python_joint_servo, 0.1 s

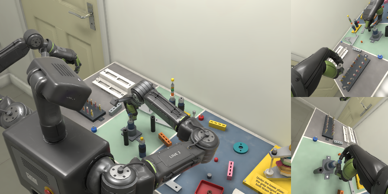R joints 80 16 -78 102 68 -67 23, 432 99 899, 0 0 -100, 46 89 -1, 5, tips 18 32 106, 18 60 108, 7 44 64, -10 41 58, -22 42 52. L joints 119 94 -99 112 102 -69 -8, 405 398 1000, 6 -4 -100, -88 46 -7, 10, tips 14 -34 123, 23 -59 125, 6 -60 125, -10 -43 56, -22 -42 51. Torso joints 336. Base. Camera -405 -712 1926, 59 51 -62, 63 -77 -3
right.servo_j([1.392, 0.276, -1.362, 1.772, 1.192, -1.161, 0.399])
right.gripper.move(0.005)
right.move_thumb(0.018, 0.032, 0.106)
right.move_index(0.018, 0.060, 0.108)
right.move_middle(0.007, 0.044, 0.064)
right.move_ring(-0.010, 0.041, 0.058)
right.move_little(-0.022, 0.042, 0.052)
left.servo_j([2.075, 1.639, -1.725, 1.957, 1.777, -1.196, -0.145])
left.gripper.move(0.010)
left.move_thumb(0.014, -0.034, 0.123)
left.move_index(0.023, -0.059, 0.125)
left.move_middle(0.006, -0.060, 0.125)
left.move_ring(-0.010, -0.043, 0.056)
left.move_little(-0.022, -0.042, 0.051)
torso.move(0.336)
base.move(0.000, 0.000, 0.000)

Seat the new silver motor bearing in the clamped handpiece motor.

right.servo_j([1.391, 0.276, -1.363, 1.771, 1.191, -1.159, 0.398])
right.gripper.move(0.001)
right.move_thumb(0.018, 0.034, 0.105)
right.move_index(0.019, 0.057, 0.106)
right.move_middle(0.007, 0.045, 0.064)
right.move_ring(-0.010, 0.041, 0.059)
right.move_little(-0.021, 0.041, 0.053)
left.gripper.move(0.000)
left.move_thumb(0.016, -0.047, 0.119)
left.move_index(0.021, -0.051, 0.122)
left.move_middle(0.006, -0.053, 0.123)
left.move_ring(-0.011, -0.043, 0.056)
left.move_little(-0.021, -0.042, 0.051)
